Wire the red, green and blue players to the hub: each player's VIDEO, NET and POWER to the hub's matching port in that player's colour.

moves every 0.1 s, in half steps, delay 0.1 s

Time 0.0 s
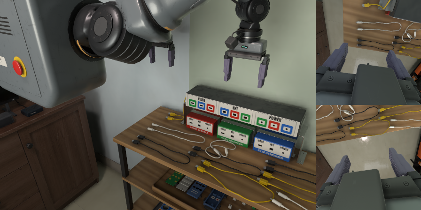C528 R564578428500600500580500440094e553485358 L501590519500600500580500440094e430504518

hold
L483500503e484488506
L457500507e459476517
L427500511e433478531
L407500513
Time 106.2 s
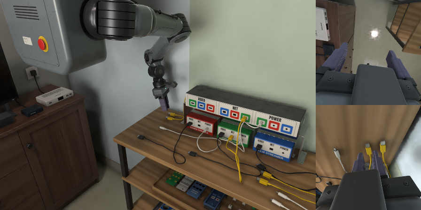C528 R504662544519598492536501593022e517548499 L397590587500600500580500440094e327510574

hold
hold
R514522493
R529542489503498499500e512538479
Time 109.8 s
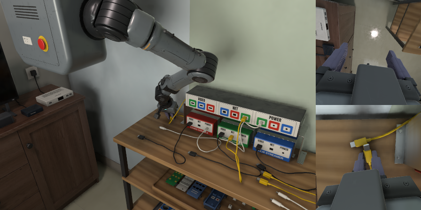C528 R512675543523587544589500454018e537574457 L397590587500600500580500440094e327510574

R501500498505508498500
hold
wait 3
R501500503
hold
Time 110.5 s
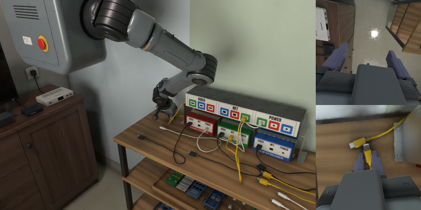C528 R512675543527585546586500449018e536576456 L397590587500600500580500440094e327510574

hold
hold
R502500501505500502506
R501498503510498507500
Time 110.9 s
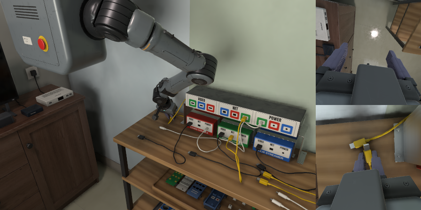C528 R512675543526585546586501449018e536576456 L397590587500600500580500440094e327510574

R502498501512498508500
R504498502514498508500e513490486
R502496501513496510500
R503496503513496510500
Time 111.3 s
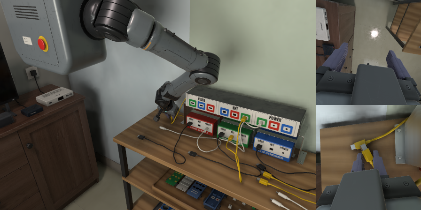C528 R513674544520581555587511451024e538574453 L397590587500600500580500440094e327510574

R504498502514496508500
R502498501514496508500
R502496501512496508500
R502498501509498504500
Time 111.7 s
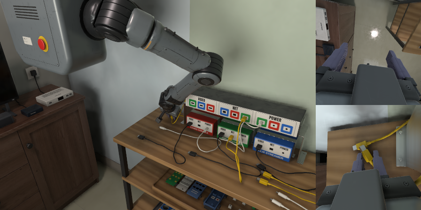C528 R513674544513577563587521456024e540574449 L397590587500600500580500440094e327510574

R499498502505498502500
R500500500
hold
R502500501500500500476
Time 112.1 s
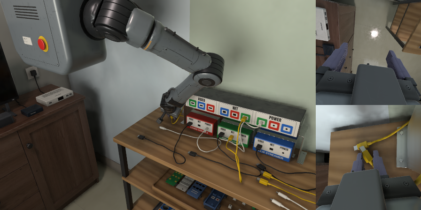C528 R513673544511575566587524458024e541574448 L397590587500600500580500440094e327510574

hold
hold
hold
hold
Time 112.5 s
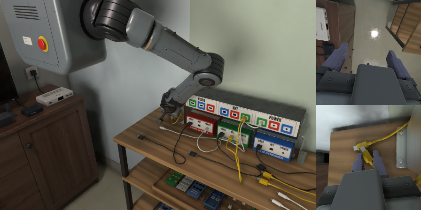C528 R513673544511575566587524458024e541574448 L397590587500600500580500440094e327510574

hold
hold
hold
R501502498500502500506
hold
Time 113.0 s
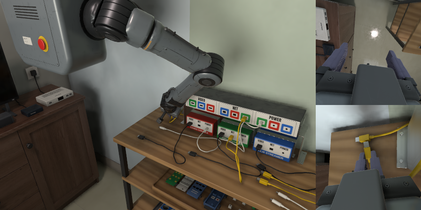C528 R513673545511575566587525458014e541574448 L397590587500600500580500440094e327510574

hold
hold
hold
hold
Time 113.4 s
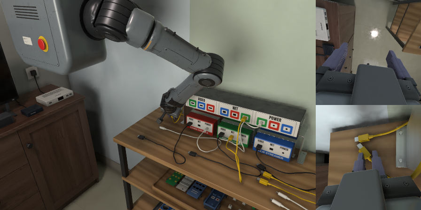C528 R513673544511575566587525457020e540574447 L397590587500600500580500440094e327510574

R499500502
R500500504499500497500
R502500505497500497500
R502500505497502497500
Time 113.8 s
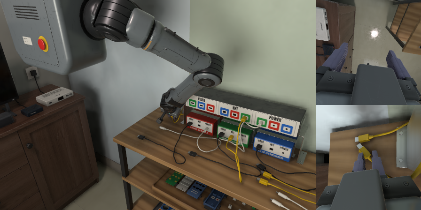C528 R513673545512575565587524457020e540574448 L397590587500600500580500440094e327510574

R502502505497502497500
R500502504497500497500
R502502505498500495500
R504502506498502495500
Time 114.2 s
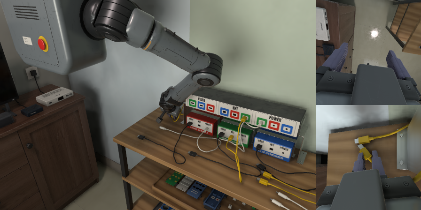C528 R514674546514576564587521456020e540574450 L397590587500600500580500440094e327510574

hold
hold
R500500500
hold
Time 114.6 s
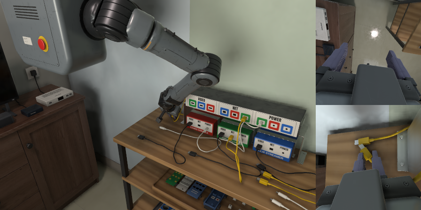C528 R514674547517576563587518455020e539575451 L397590587500600500580500440094e327510574

hold
hold
hold
R497482488500498500504e511484494
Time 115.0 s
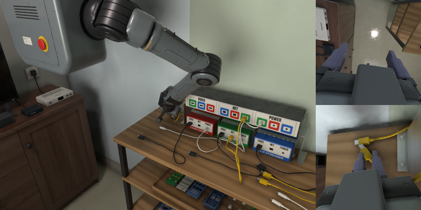C528 R514674547517576563587518455020e539575451 L397590587500600500580500440094e327510574

R494466480497496501500
R496472485492490503500
R495484496487482505500
R497492503483476503500
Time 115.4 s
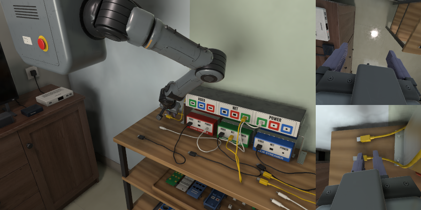C528 R513669544512579561590518459024e542571449 L397590587500600500580500440094e327510574

R498494505481474503500
R496496505481474503500
R497494503481474503500
R499494502480474500500
